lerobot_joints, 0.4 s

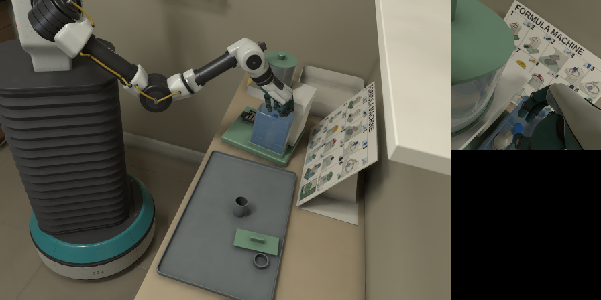R joints 47 8 80 -2 -85 26, 652 -311 948, 8 13 -99, 89 -46 1, 23, tips 15 28 124, 24 66 125, 6 66 125, -10 41 62, -22 40 56. Torso joints 319. Base. Camera 158 -1181 1633, 27 69 -67, 96 -27 11
{"j1.pos": 46.5, "j2.pos": 7.9, "j3.pos": 79.9, "j4.pos": -2.3, "j5.pos": -85.5, "j6.pos": 26.2, "grip.pos": 24, "thumb_x.pos": 15.3, "thumb_y.pos": 27.6, "thumb_z.pos": 123.8, "index_x.pos": 24.0, "index_y.pos": 66.0, "index_z.pos": 125.1, "middle_x.pos": 6.0, "middle_y.pos": 66.0, "middle_z.pos": 125.2, "ring_x.pos": -9.8, "ring_y.pos": 40.8, "ring_z.pos": 62.2, "little_x.pos": -21.8, "little_y.pos": 39.6, "little_z.pos": 56.0, "t1.pos": 318.6, "forward.pos": 0.0, "left.pos": 0.0, "turn_left.pos": 0.0}

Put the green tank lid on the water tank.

{"j1.pos": 47.6, "j2.pos": 13.6, "j3.pos": 83.8, "j4.pos": 2.8, "j5.pos": -91.9, "j6.pos": 25.1, "grip.pos": 25, "thumb_x.pos": 15.5, "thumb_y.pos": 27.9, "thumb_z.pos": 123.9, "index_x.pos": 24.0, "index_y.pos": 65.6, "index_z.pos": 125.1, "middle_x.pos": 6.0, "middle_y.pos": 66.1, "middle_z.pos": 125.3, "ring_x.pos": -9.8, "ring_y.pos": 40.8, "ring_z.pos": 64.7, "little_x.pos": -21.4, "little_y.pos": 39.5, "little_z.pos": 59.0, "t1.pos": 318.6, "forward.pos": -0.2, "left.pos": 0.0, "turn_left.pos": 0.0}
